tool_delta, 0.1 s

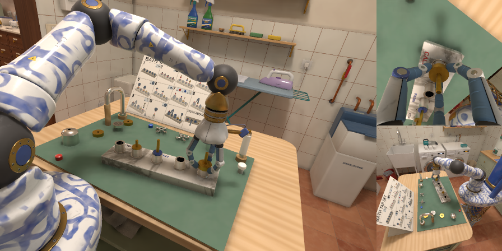R 97 363 497, 0 100 0, -44 0 -90, 34, tips 0 -25 146, 20 12 146, -23 13 146. Base. Camera 440, 6 44 90, 99 -13 0

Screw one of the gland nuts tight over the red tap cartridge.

R500500500500500500485t500502499i497498499m503498499 B500500500
